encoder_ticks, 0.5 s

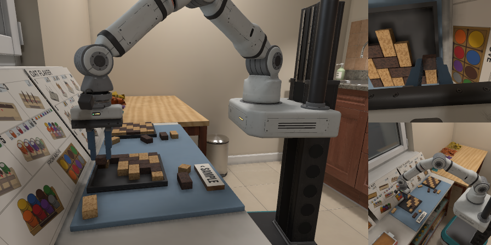R joints -35 55 75 0 50 -63, 600 377 63, 0 0 -100, 99 14 0, 24. Torso joints 488. Camera 432 945 278, -6 -97 -23, -100 6 1
1651,2677,2897,2048,2619,1328,24,488

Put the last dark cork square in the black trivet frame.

1651,2684,2897,2049,2611,1327,0,488
